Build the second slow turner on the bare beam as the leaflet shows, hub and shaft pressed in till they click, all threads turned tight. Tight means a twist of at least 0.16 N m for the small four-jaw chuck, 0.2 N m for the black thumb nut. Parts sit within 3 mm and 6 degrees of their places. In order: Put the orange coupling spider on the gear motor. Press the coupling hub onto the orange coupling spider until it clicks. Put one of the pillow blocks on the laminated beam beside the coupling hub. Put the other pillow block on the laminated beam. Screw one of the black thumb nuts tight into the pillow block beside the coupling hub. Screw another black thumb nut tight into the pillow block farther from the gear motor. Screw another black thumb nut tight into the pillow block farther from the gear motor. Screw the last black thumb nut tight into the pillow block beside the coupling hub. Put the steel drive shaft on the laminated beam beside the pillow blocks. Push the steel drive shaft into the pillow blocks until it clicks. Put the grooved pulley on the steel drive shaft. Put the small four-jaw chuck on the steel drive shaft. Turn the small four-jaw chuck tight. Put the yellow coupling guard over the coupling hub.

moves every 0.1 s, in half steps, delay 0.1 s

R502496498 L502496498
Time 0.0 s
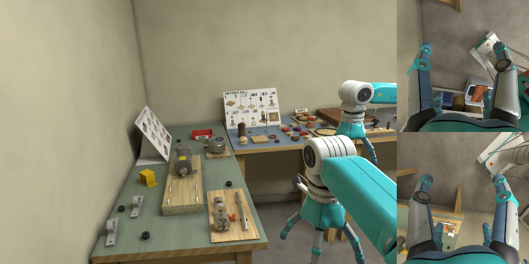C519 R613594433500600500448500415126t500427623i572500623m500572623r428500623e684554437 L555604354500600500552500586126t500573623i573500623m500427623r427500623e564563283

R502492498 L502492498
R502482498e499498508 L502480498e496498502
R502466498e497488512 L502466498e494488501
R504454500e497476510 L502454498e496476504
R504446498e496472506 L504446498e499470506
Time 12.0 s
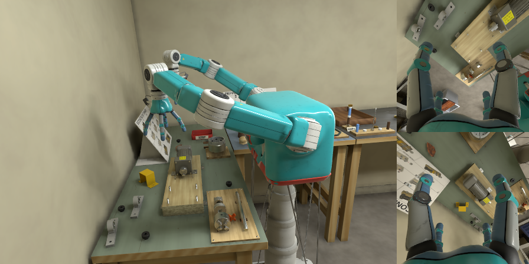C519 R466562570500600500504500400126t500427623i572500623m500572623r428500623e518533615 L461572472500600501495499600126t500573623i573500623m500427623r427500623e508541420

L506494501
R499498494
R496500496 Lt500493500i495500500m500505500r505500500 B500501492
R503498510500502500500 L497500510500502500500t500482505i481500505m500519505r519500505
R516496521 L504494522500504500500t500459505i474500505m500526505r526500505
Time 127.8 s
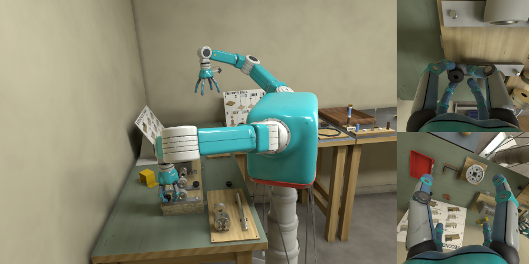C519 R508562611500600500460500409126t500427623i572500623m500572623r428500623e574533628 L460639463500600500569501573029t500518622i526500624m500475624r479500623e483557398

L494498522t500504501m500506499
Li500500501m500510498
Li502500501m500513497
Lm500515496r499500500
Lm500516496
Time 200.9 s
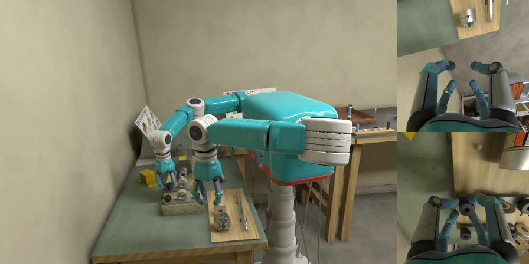C519 R453637484500600500573500431031t500481622i525500624m500525624r480500622e490573546 L498605408500600500583500555041t500527623i528500623m500473623r472500623e559548367

R526496476i489500497
R541496485i484500495
R533498509i483500494m500499500
R528498526t500506498i485500494
R517498536t500510497
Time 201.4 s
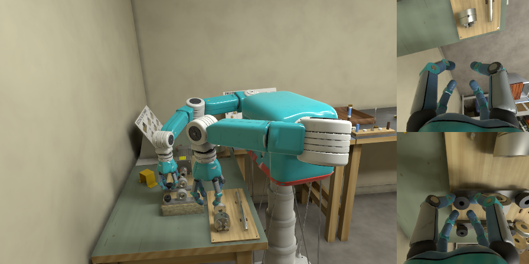C519 R457636481499600500572501431033t500473625i520500622m500519622r480500622e490571546 L498605407500600500583500555041t500527623i528500623m500473623r472500623e559548367

R499498534t500510496i500500501m500501500
R478500528t500508497i506500503r508500498
R462502519t500502499r513500497
R464500493t500498501r514500496
R468500473m500492498r511500496
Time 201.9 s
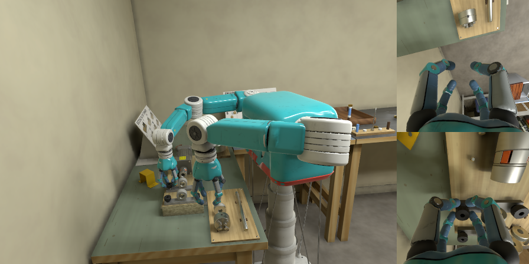C519 R456636488500600500573500431027t500484621i516500621m500524623r473500624e488571552 L498605407500600500583500555041t500527623i528500623m500473623r472500623e559548367

R485502465i501500500m500486497r503500498
R507498464t500499501m500485497r498500501
R533496471i493500498m500487496
R546498482t500499500i487500497m500491497r497500501
R536498507i485500496m500499500
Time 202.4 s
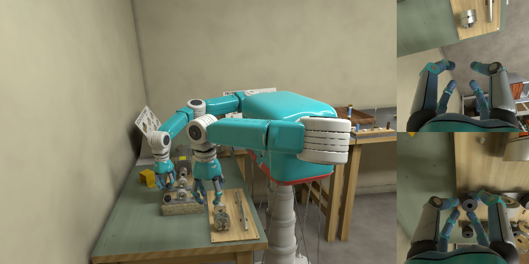C519 R455636481500600500573500431023t500481623i530500625m500517622r482500622e491573543 L498605408500600500584500555041t500527623i528500623m500473623r472500623e559548367

R530500527t500506498i487500496m500504502
R517498536t500510497i491500497m500505502
R499498534t500511496i501500500m500504501r501500500
R478500528i504500501r508500498
R462502519t500504498r513500497
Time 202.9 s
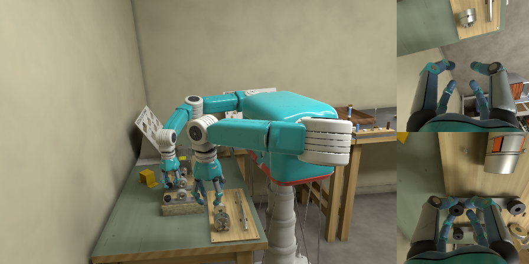C519 R459636486499600499573500431024t500481622i514500621m500518622r470500625e488570552 L498605407500600500583500555041t500527623i528500623m500473623r472500623e559548367

R464500495t500498501r514500496
R468500473m500492498r511500497
R485500465t500497501m500486496r502500499
R507498464i499500500m500485495r498500501
R533496471i493500498m500488495r496500501
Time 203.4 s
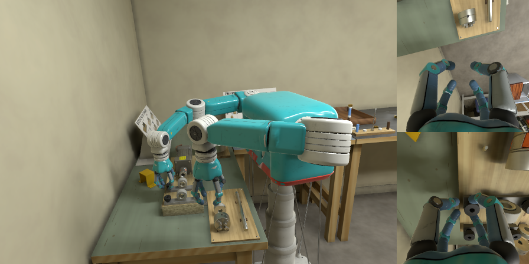C519 R452637484500600500572500431033t500482622i523500623m500528625r484500621e490573544 L498605407500600500583500555041t500527623i528500623m500473623r472500623e559548367

R546498482i487500497m500492497
R533498509i484500496m500500501
R530500527t500503499i493500498m500504503
R517498536t500513495i495500497m500497499r509500497
R499498534t500516493i488500493m500487493r518500491
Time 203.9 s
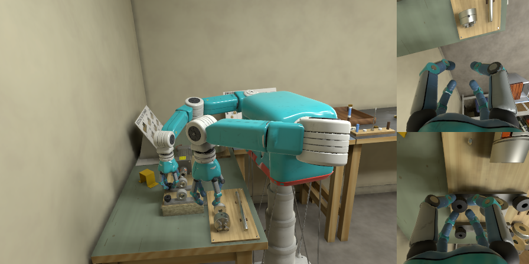C519 R459637483499600500572501431029t500474624i518500622m500516621r479500623e489571549 L498605408500600500583500555041t500527623i528500623m500473623r472500623e559548367

R478500528t500511495i487500493m500486492r526500488
R464500521t500503499i493500497m500492496r526501489
R455500504t500497502i502500502m499495498r522502492
R457502488t500499501i505500503m500492497r516500494
R474504474t500494503i509500504m500498500r499500500
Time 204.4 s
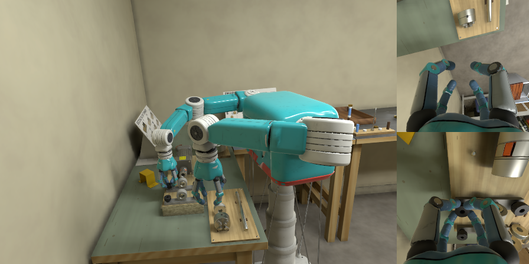C519 R457636486501600499573499432022t500485620i511500618m500521622r476500624e489572549 L499605407500600500583500555041t500527623i528500623m500473623r472500623e559548367

R499502466i504500502r491500503
R524500474m500497499r491500503
R541498487i490500499
R533496511i488500498m500500499r499500500
R528498528m500501500
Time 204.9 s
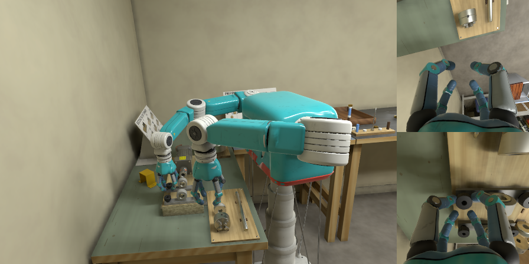C519 R456637480500600500572500431031t500477624i529500625m500521623r479500623e490572544 L498605407500600500583500555041t500527623i528500623m500473623r472500623e559548367

R515498535t500507498i498500499
R499496534t500508497
R492498527r506500499
Rt500501500i501500500r511500498
Rt500498501m500499500r514500497
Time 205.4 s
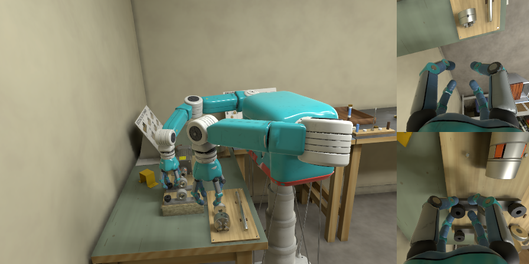C519 R458637487499600499572500431029t500480622i521500623m500523623r468500625e487570553 L498605407500600500583500555041t500527623i528500623m500473623r472500623e559548367

Rr515500496
Rr517500495
R489500507r518500495
R473500506r520500494
R469498491m500498500r518500494
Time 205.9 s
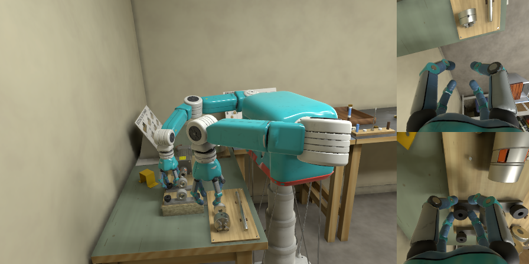C519 R457637488500600500572500431031t500479623i522500623m500523623r472500625e487571553 L498605407500600500583500555041t500527623i528500623m500473623r472500623e559548367

R470498475m500493499r514500494
R485500463m500487497
R509498463m500486497r496500502
R532496473m500490497r490500504
R545498486i489500497m500498499r489500504
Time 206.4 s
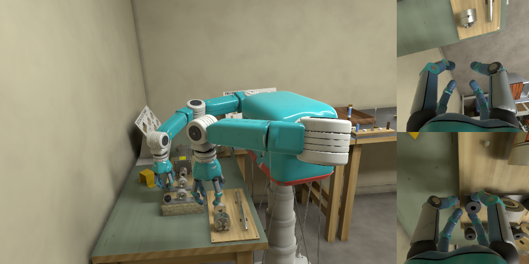C519 R453637482500600501572500431030t500479623i531500625m500521623r489500619e491573543 L498605408500600500583500555041t500527623i528500623m500473623r472500623e559548367

R533498511i487500497m500502500
R528498528i491500497m500504501
R515498535t500508498i498500500
R497498534t500508497i502500500
R476500528t500505498i503500501r506500498
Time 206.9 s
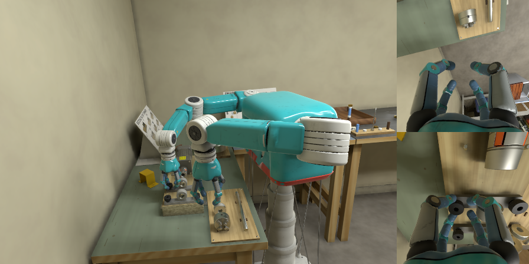C519 R460637485499600499573500431031t500476624i519500622m500521623r473500624e488571551 L498605408500600500584500555041t500527623i528500623m500473623r472500623e559548367

R462500519t500500499r511500498
R464498493t500498501r512500497
R468498473r507500498
R485500463m500488497r501500500
R509498465m500487496r498500500
